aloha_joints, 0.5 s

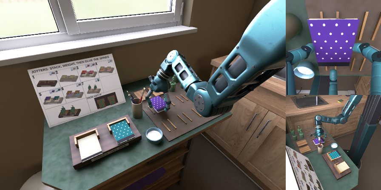R joints -7 16 88 37 -98 117, 446 107 75, -14 -5 -99, -16 -98 7, 81, tips 0 -51 152, 45 26 153, -37 21 152. Torso joints 762. Base. Camera -103 266 551, 80 -10 -59, -14 -99 -2
[-0.122, 0.280, 1.542, 0.642, -1.705, 2.037, 0.55, 0.000, -0.051, 0.152, 0.045, 0.026, 0.153, -0.037, 0.021, 0.152, 0.762, 0.000, 0.000, 0.000]

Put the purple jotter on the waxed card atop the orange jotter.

[-0.254, 0.095, 1.953, 0.633, -1.819, 2.275, 0.46, 0.000, -0.048, 0.152, 0.041, 0.024, 0.152, -0.041, 0.023, 0.152, 0.762, 0.000, 0.000, 0.000]
